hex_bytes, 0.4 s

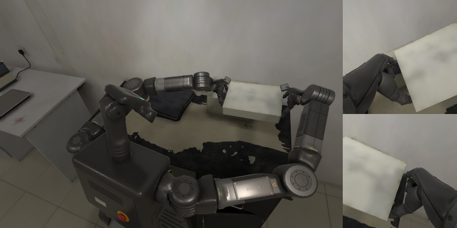R 447 641 656, -19 96 21, 40 -12 91, 70, tips 13 -9 122, 15 107 123, 7 44 74, -10 40 66, -21 39 59. L 206 654 771, 37 93 -3, -39 13 -91, 64, tips 15 8 123, 16 -98 126, 6 -43 74, -10 -40 66, -22 -39 60. Base. Camera 870, -7 70 71, 99 10 0

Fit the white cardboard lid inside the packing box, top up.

80980480180080080046C8008008008008008008008008008008008008008008007F77FC7FD80080080058B80080080080080080080080080080080080080080080085184A809
